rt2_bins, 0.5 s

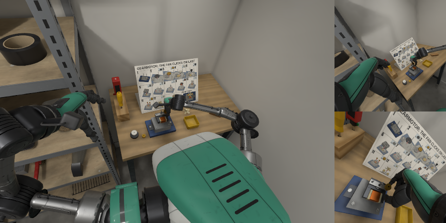R 537 -41 113, -1 0 -100, 100 -2 -1, 17, tips 15 25 124, 15 71 126, 6 43 74, -10 40 66, -22 39 59. L 278 255 457, 14 -37 -92, -96 17 -22, 96, tips 15 12 123, 21 -106 124, 4 -106 125, -13 -107 122, -28 -104 102. Base. Camera -25 159 850, 59 -22 -77, -21 -97 11

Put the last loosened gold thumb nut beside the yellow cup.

0 133 132 128 128 128 63 210 128 128 128 128 128 128 128 128 128 128 128 128 128 128 128 128 128 128 128 128 128 0 128 128 128 128 128 128 128 128 128 128 128 128 128 128 128 128 128 128
